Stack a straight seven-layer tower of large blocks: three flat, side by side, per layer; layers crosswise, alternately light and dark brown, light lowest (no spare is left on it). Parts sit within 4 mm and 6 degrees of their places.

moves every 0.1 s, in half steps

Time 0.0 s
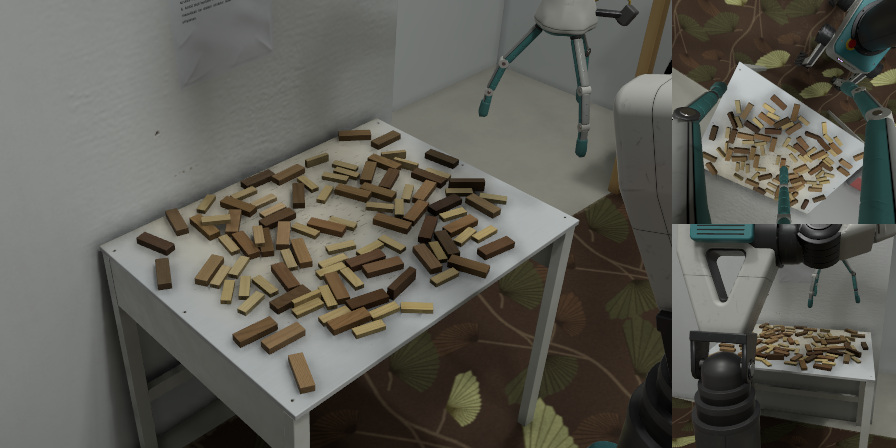C535 R583648527500600500430500429175t500404700i583548700m417548700e665570560

R501500497
B502504500
B508514500
B517528500
B524541500
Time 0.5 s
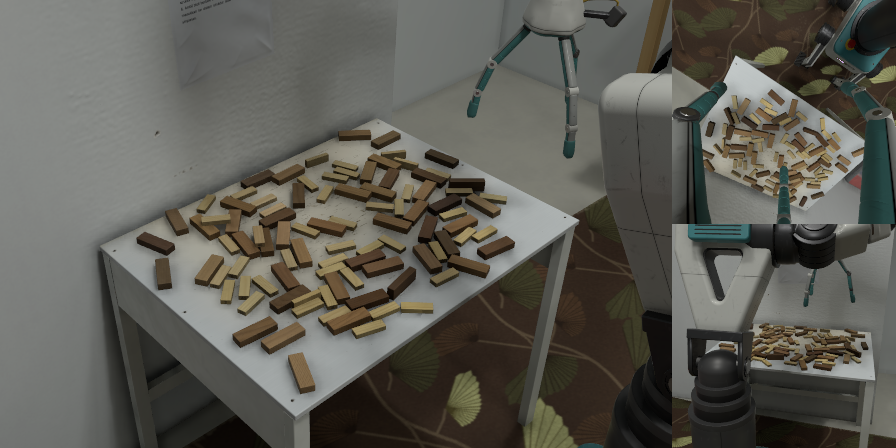C535 R576649526499600499430499429175t500404700i583548700m417548700e659569559

B529549500
B530551500
R498500496 B528547500
B523539501
B517526501
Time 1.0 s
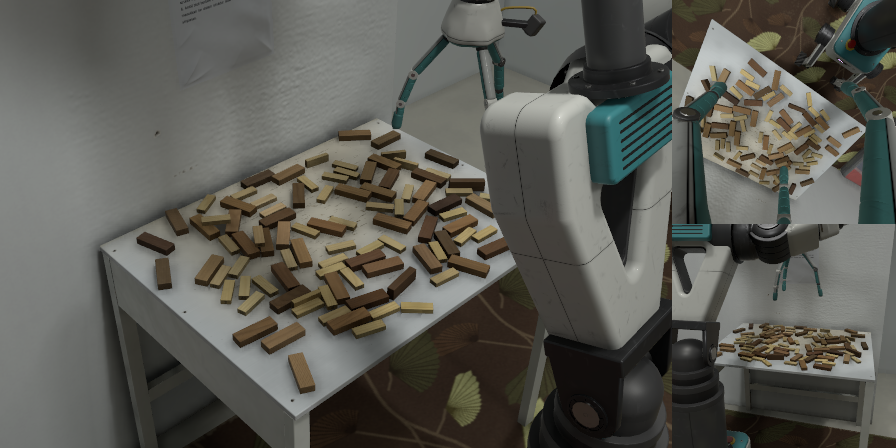C535 R548648517501600500430501428175t500404700i583548700m417548700e631569551

B509512500
hold
hold
hold
hold
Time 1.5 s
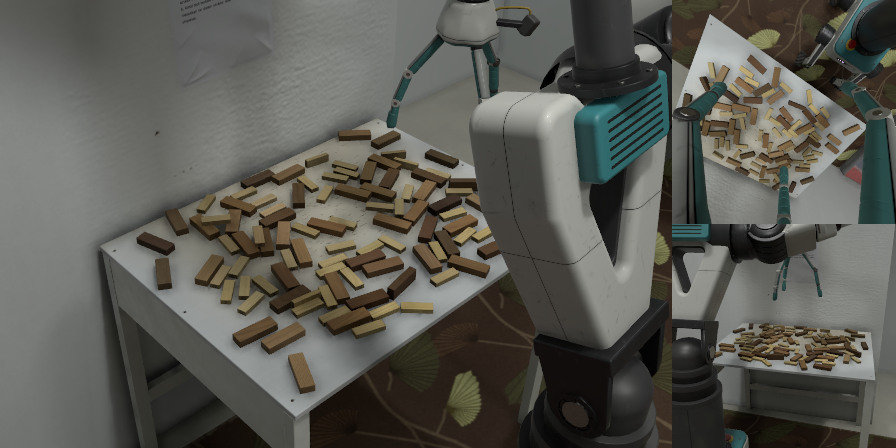C535 R547649518500600499430499429175t500404700i583548700m417548700e630571550

hold
hold
hold
hold
hold
Rt500503500i497499500m495503498
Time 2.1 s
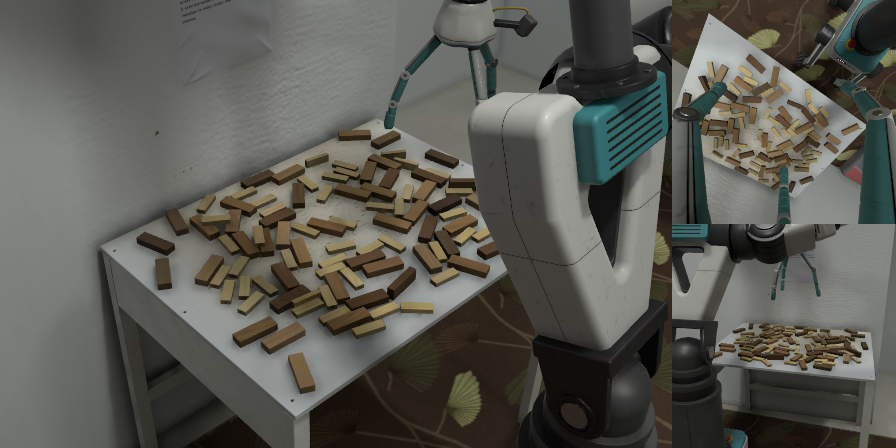C535 R546648517500600500430500428175t500404700i583548700m417548700e628570550

Rt500505500i494497501m483510491
Rt500514503i486492504m483510491
Rt500516504i485491504m483510490
Rt500515503i488493503m484509489
Rt500510501i492495501m485509489
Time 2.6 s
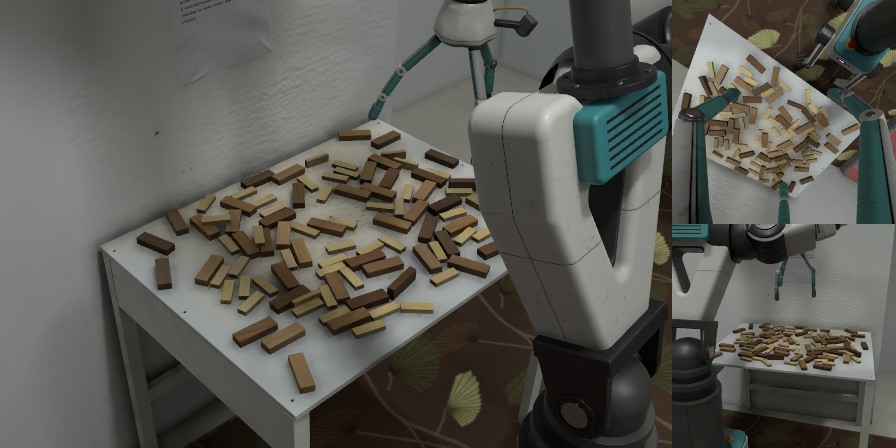C535 R547648517500600500430500428172t500423703i566538704m392562686e629570550

Rt500507500i494496500m489507491
Rt500507500i495497500m494504495
Rt500507499i495497499
Rt500507499i495497499
Rt500507499i495497499
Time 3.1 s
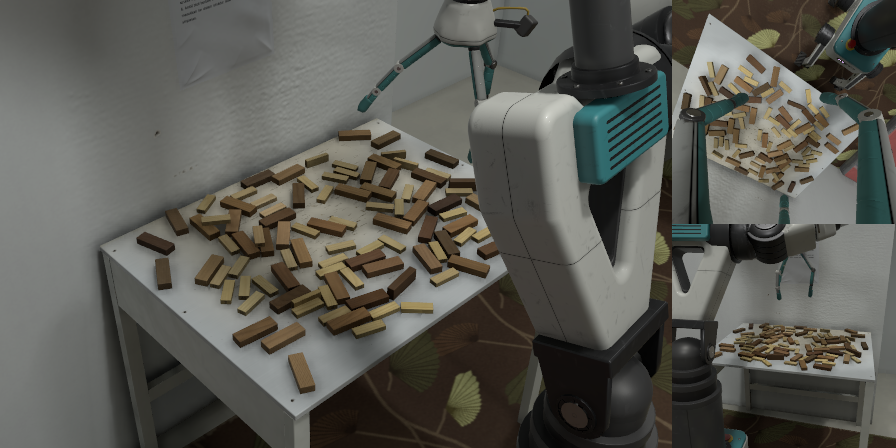C535 R547648517500600500430500428165t500436703i556532703m381569677e629570550

Rt500508499i494497499
Rt500507499i494497499
Rt500507498i494497498
Rt500507498i495497498
Ri495497498
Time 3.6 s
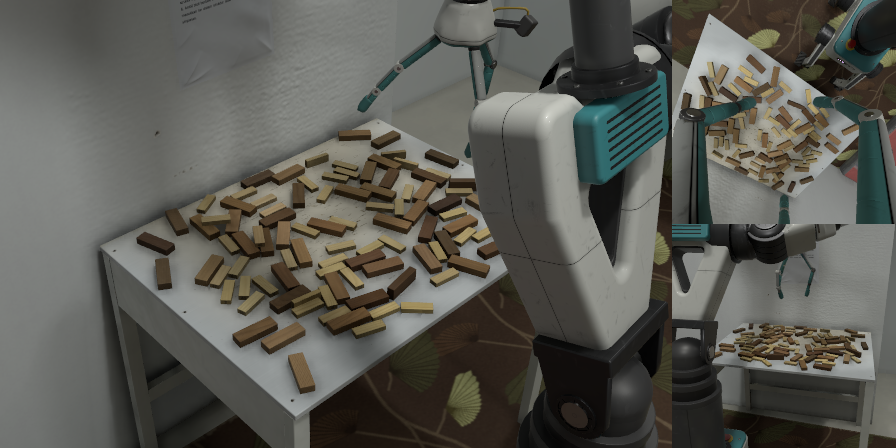C535 R547648517500600500430500428149t500449700i546527701m381569677e629570550

R499502494i496498499
hold
Ri499499500
hold
hold
R492498489502490508500e509516500
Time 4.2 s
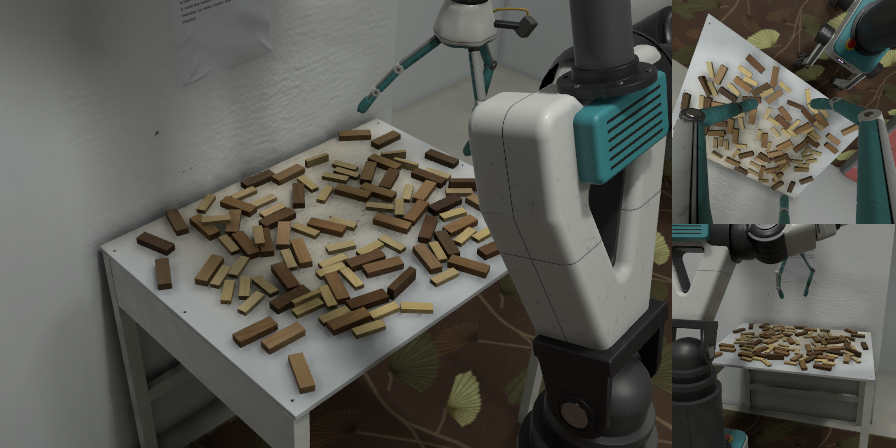C535 R546648517500600500430500428145t500451700i543525700m381569677e628570550

R480498479503476514500e506522503
R454498461503450514500e469506514
R431500448503428510500e427480521
R411500436500408504500e387460522
R403500429500398500500e371454522
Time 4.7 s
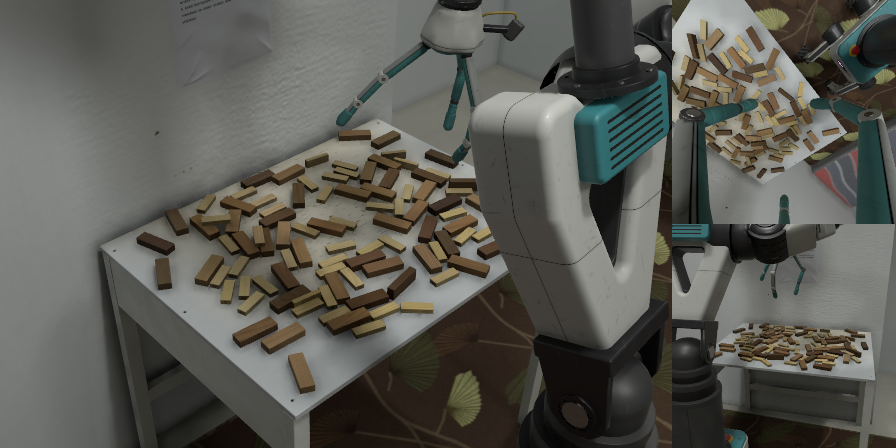C535 R537648510493600500458497409145t500451700i543525700m381569677e619567553

R404500427500394500500
R406502426498394501500
R407506428498394501500
R410512430498392501500e369500502
R411536432499392503500e364512496
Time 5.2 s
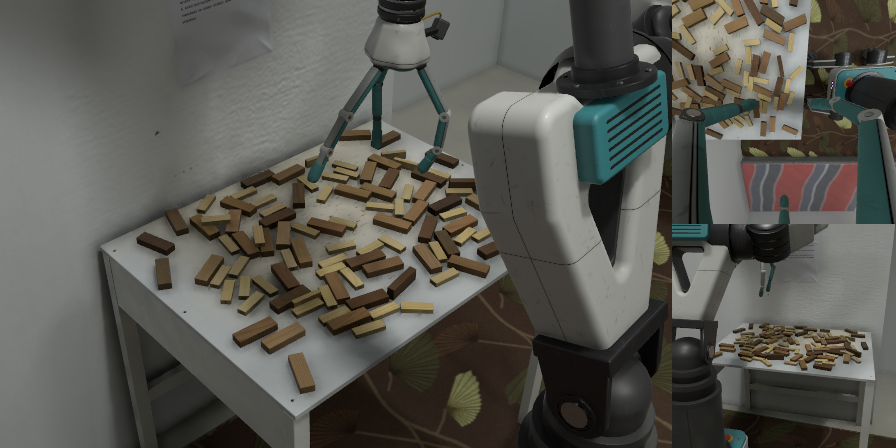C535 R519648496496600495529496404145t500451700i543525700m381569677e589562554

R412564434499392503500
R414600437499392503500
R415626439498392501500
R417644442499392503500e354592478
R417652442499394503500e362598472
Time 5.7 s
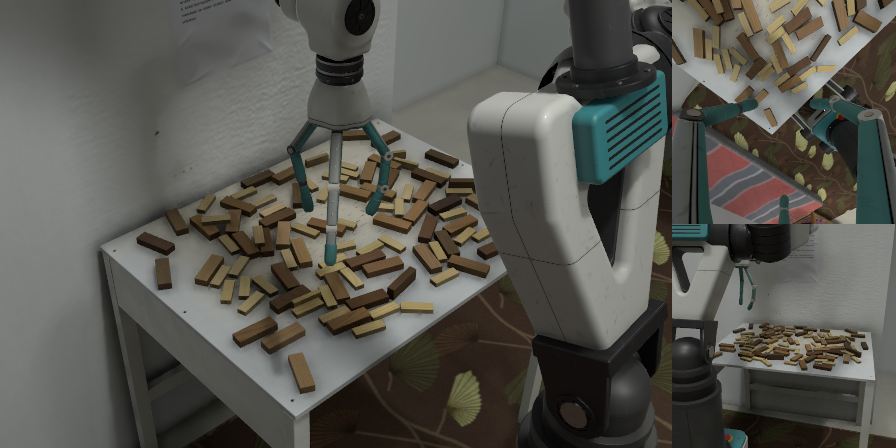C535 R502667484501600493586496448145t500451700i543525700m381569677e560572552

R417648447499396503500e370600461
R422638451501400502500e387596459
R437612463501418502500e414578462
R454582473499440503500
R474548485499466503500
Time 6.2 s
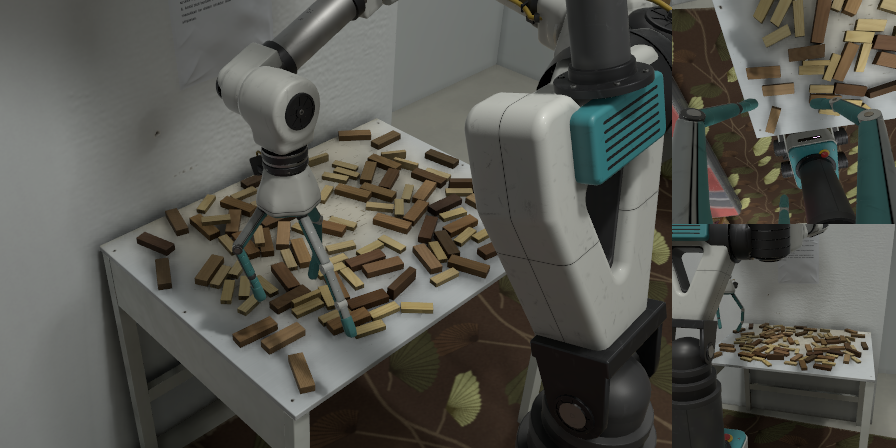C535 R488692476505600494600496508145t500451700i543525700m381569677e538588544

hold
R495510496501494502500
hold
R501502497
hold
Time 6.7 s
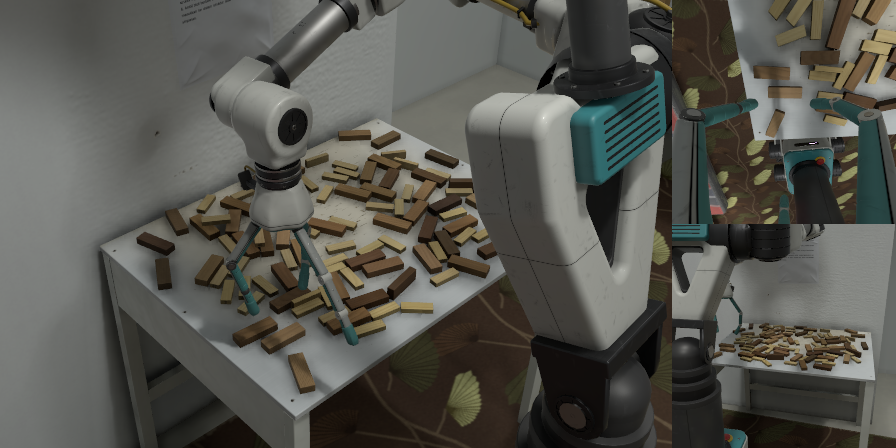C535 R486695475504600494599497516145t500451700i543525700m381569677e536590543

hold
hold
hold
R502500499
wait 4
R499524498
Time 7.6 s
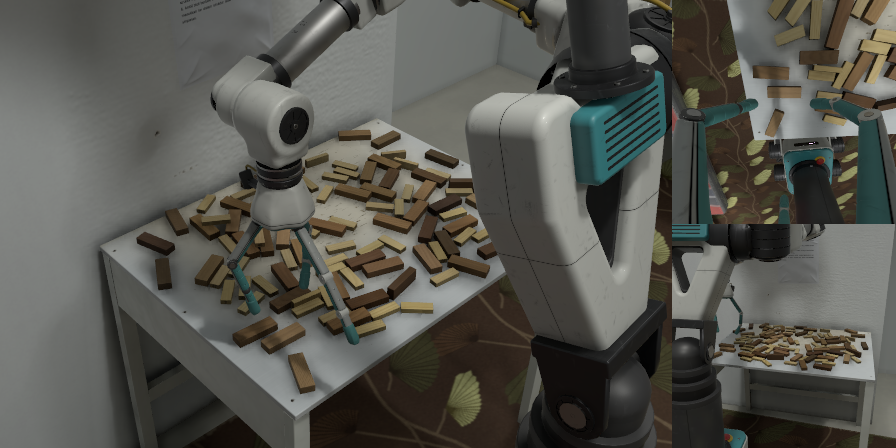C535 R486695475504600494599497516145t500451700i543525700m381569677e536590543

R498550501
R498582501
R498598501
R499592498
R501574497
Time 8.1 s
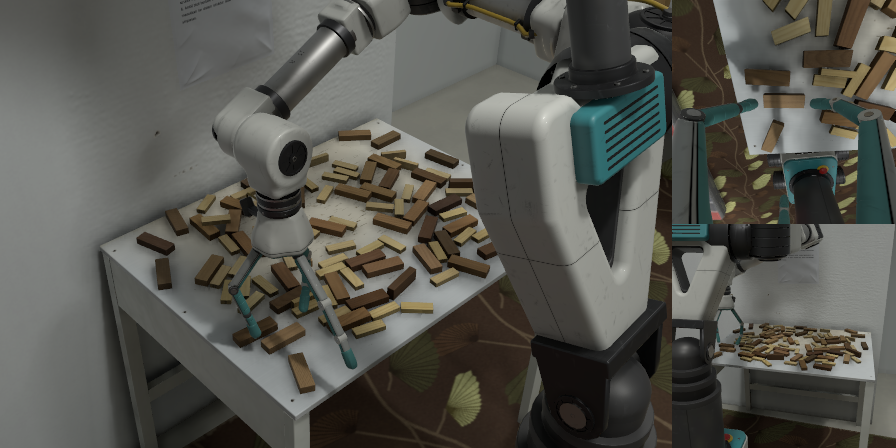C535 R486708475505600494599496515145t500451700i543525700m381569677e534599542

R501546497
hold
hold
hold
hold
Rt500505500i496498500
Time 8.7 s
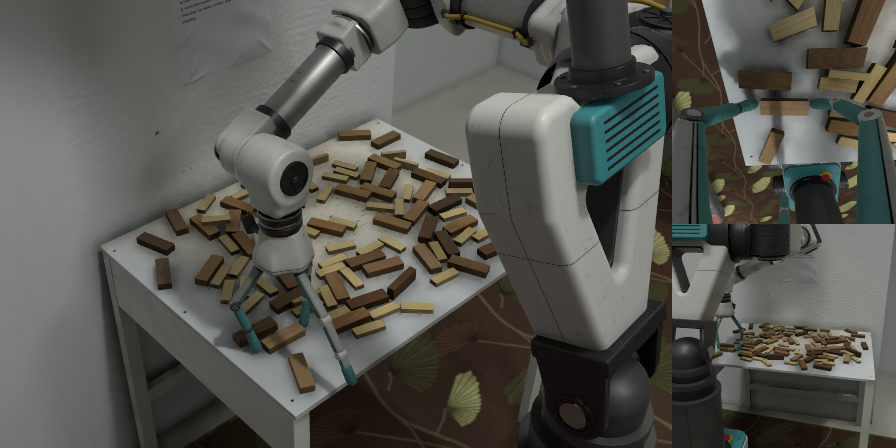C535 R486714475504600494599497516145t500451700i543525700m381569677e533603541

hold
hold
hold
Ri497498499
Rt500502500i496497499
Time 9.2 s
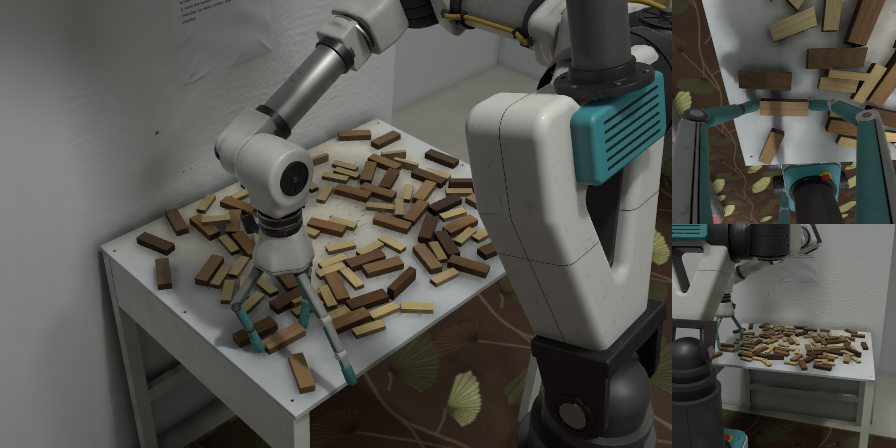C535 R486714475504600494599497516139t500455700i539523699m381569677e533603541

Rt500502499i496496499
Rt500503499i497495499
hold
Rt500504500i498495500
Rt500505500
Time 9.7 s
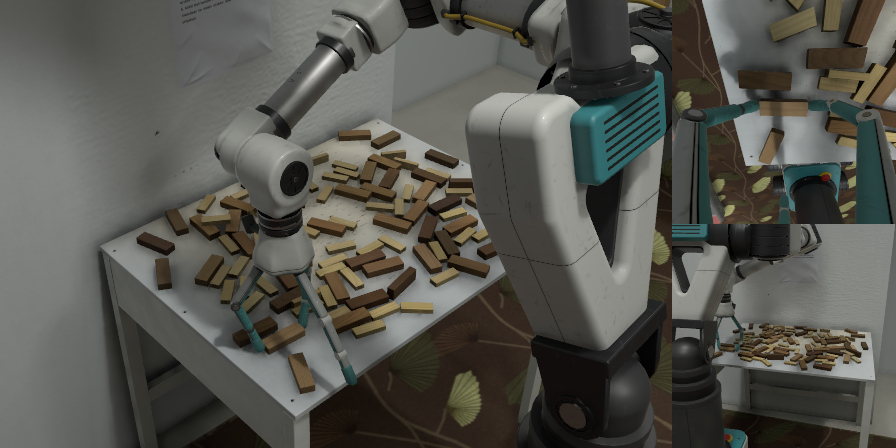C535 R486714475504600494599497516139t500455699i539522699m381569677e533603541

Ri498496501
hold
hold
R501470497e502476504
R502442495500494500500
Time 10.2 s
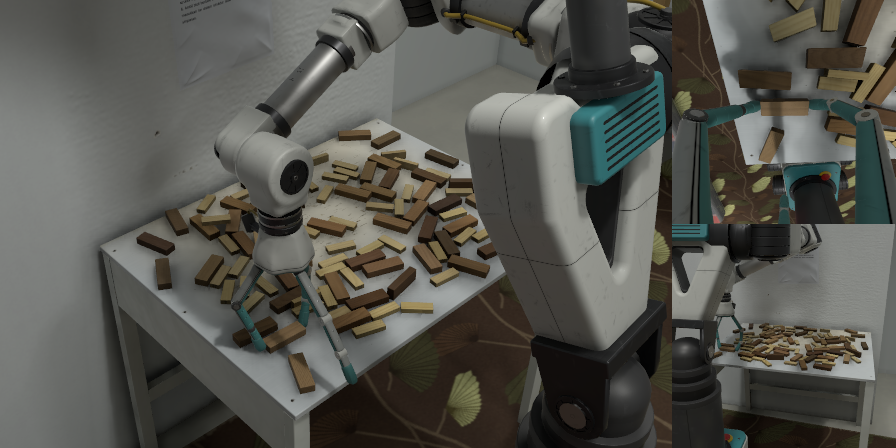C535 R486712475504600494599497516139t500456699i540523700m381569677e533602541

R502434487500478500500
R507448476500456500500
R510472463502430499500
R512488455502410499500
R509496450500398500500
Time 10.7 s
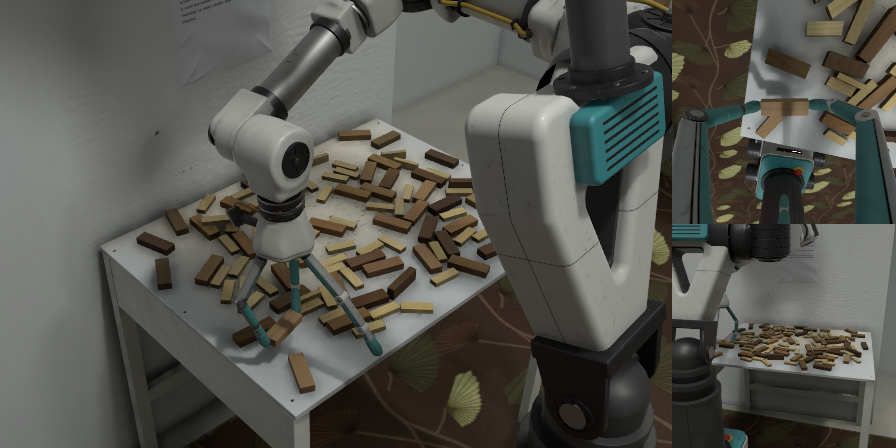C535 R488704470506600497586497552139t500456699i540523700m381569677e531596540

R509502450500394500500e464500467
R506508452500394500500e462502464
R505514454500398500500e461504462
R502518461500416500500
R501518472500440500500
